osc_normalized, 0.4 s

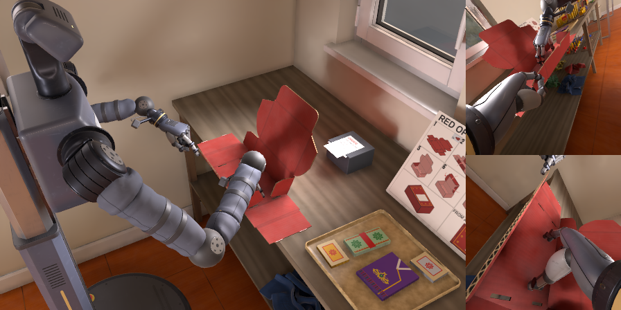R 552 -27 775, 32 0 -95, 9 100 3, 96, tips 15 -14 122, 24 106 124, 6 107 125, -10 40 66, -21 39 60. L 403 221 787, 11 -34 -94, -66 68 -32, 0, tips 33 -78 95, 29 -110 121, 5 -40 64, -10 -37 59, -22 -37 54. Base. Camera 24 -1022 1808, 32 71 -63, 89 -45 -5

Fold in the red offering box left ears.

[0.000, 0.000, 0.000, 0.000, 0.000, 0.000, -0.87, 0.000, 0.000, 0.000, 0.000, 0.000, 0.000, 0.000, 0.000, 0.000, 0.000, 0.000, 0.000, 0.000, 0.000, 0.000, 0.361, -0.063, 0.018, 0.085, 0.093, -0.280, 1.00, 0.000, 0.000, 0.000, 0.000, 0.000, 0.000, 0.000, 0.000, 0.000, 0.000, 0.000, 0.000, 0.000, 0.000, 0.000, 0.000, 0.000, 0.000]
